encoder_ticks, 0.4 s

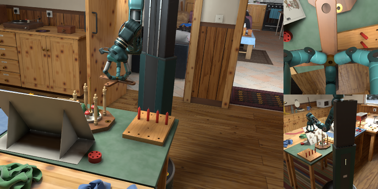R joints -48 20 107 -34 -102 -135, 404 267 1060, 0 1 -100, -98 21 0, 15, tips 0 -16 135, 13 8 135, -13 7 135. Torso joints 835. Base. Camera 1148 1248 1502, -62 -68 -38, -75 66 5
1506,2275,3270,1658,892,509,15,0,-16,135,13,8,135,-13,7,135,835,0,0,2048

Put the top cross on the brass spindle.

1647,2244,3336,1609,820,546,0,0,-12,133,7,1,130,-8,1,131,835,0,0,2048
